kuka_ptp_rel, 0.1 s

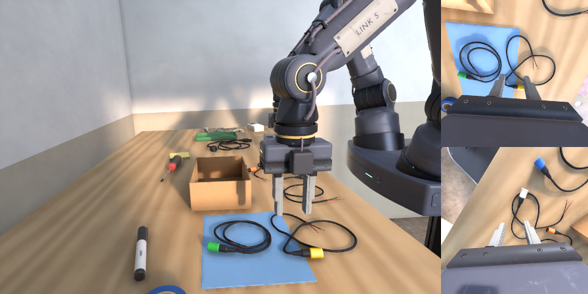R joints -40 38 -18 107 -10 45 69, 412 -46 65, 0 0 -100, 60 80 0, 40. L joints 5 28 -19 95 -12 51 82, 457 377 66, 0 0 -100, -99 -12 0, 40. Torso joints 461. Camera 543 812 289, 9 -97 -25, -100 -8 -4

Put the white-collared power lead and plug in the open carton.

R: PTP_REL {A1 0.51, A2 1.49, A3 0.08, A4 0.30, A5 0.09, A6 -1.85, A7 -0.05}
